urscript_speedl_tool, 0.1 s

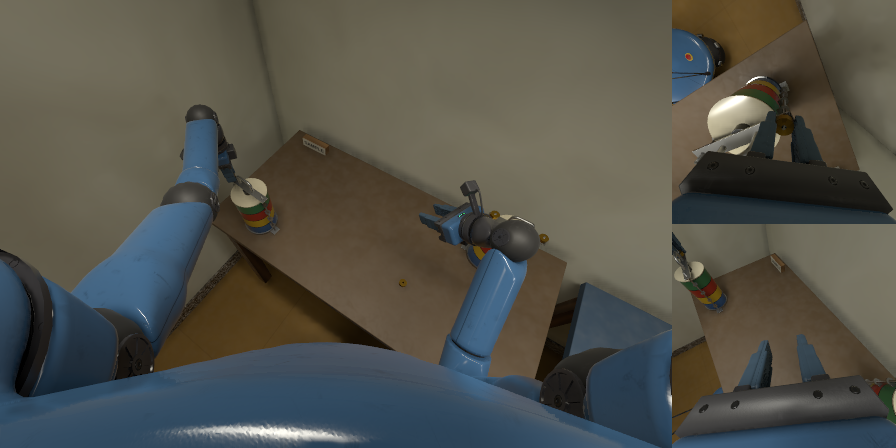R 241 589 367, -34 66 67, 85 -9 53, 36. L -354 717 602, 0 100 0, -29 0 96, 25. Base. Camera 1697, 0 87 50, 100 0 0

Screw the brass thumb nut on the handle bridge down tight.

speedl(in_tool([0.000, 0.000, 0.000, 0.00, 0.00, 0.00]), a=5) # right
rq_move(156) # right
speedl(in_tool([0.000, 0.000, 0.000, 0.00, 0.00, 0.00]), a=5) # left
rq_move(148) # left
set_base([0.000, 0.001, 0.01])
